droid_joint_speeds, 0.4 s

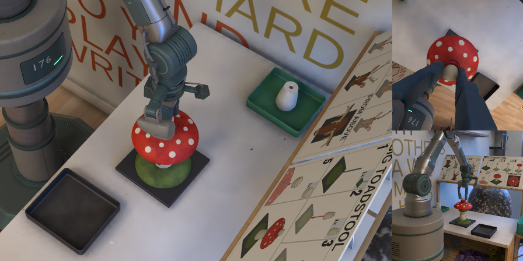R joints 0 33 106 -1 41 159, 560 -4 214, -1 -1 -100, 36 -93 0, 30. Torso joints 318. Camera 997 -574 1317, -29 46 -84, 77 63 8

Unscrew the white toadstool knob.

[-0.05, 0.04, -0.07, 0.00, 0.03, -2.18, 0.78, 0.000]
